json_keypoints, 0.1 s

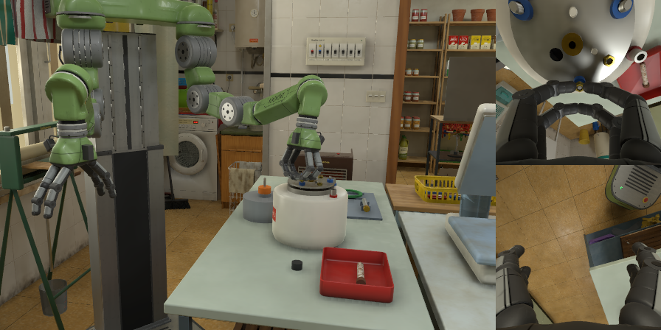R 511 -379 207, 0 -1 -100, -38 92 -1, 126, tips 19 -86 139, 18 86 140, -18 86 139, -18 -86 139. L 604 205 190, 2 -18 -98, 99 12 0, 8, tips 18 13 130, 18 -11 130, -18 -6 130, -18 6 130. Base. Camera 1479 -674 503, -76 61 -21, 62 78 1
{"right": {"points": [511.1, -377.7, 326.7, 539.0, -446.1, 207.2, 483.3, -311.0, 206.2], "thumb": [18.6, -86.1, 139.1], "index": [18.4, 85.8, 139.5], "middle": [-18.4, 85.9, 139.3], "ring": [-18.4, -86.3, 139.2]}, "left": {"points": [601.4, 227.5, 308.1, 618.1, 207.0, 190.2, 590.6, 203.7, 190.1], "thumb": [18.2, 13.0, 130.4], "index": [18.4, -10.6, 130.5], "middle": [-18.4, -5.7, 130.3], "ring": [-18.4, 5.9, 130.4]}, "base": [0.0, 0.0, 0.000]}

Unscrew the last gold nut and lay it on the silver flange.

{"right": {"points": [511.0, -378.0, 326.6, 538.9, -446.4, 207.1, 483.1, -311.3, 206.2], "thumb": [18.6, -86.2, 139.5], "index": [18.4, 86.1, 139.3], "middle": [-18.4, 86.2, 138.8], "ring": [-18.4, -86.0, 138.8]}, "left": {"points": [599.1, 225.4, 307.3, 620.3, 213.0, 189.5, 603.9, 201.5, 189.4], "thumb": [18.2, 9.2, 128.0], "index": [18.4, -3.3, 126.5], "middle": [-18.4, 0.6, 126.7], "ring": [-18.4, -0.4, 126.8]}, "base": [0.0, 0.1, 0.000]}
